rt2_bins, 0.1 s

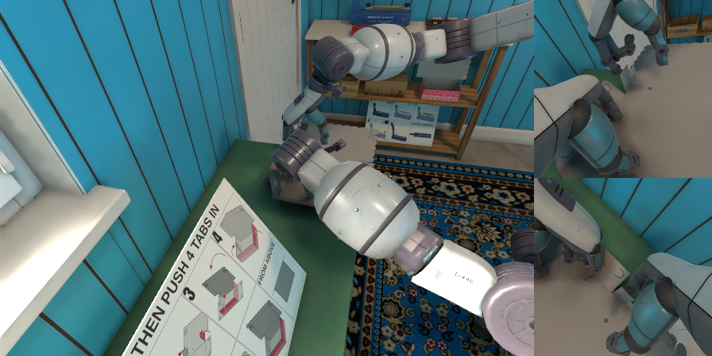R 812 -89 808, -24 -6 -97, 95 21 -24, 49, tips 22 11 153, 22 106 155, 8 54 93. L 804 41 760, -17 -15 -97, -67 74 0, 42, tips 24 -16 154, 21 -101 155, 9 -54 93. Base. Camera 658 679 1391, 26 -69 -68, -95 -29 -8

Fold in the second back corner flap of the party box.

0 120 129 127 128 128 128 151 128 128 128 128 128 128 128 128 128 128 128 128 128 128 128 198 128 128 128 128 128 128 128 128 128 128 128 128
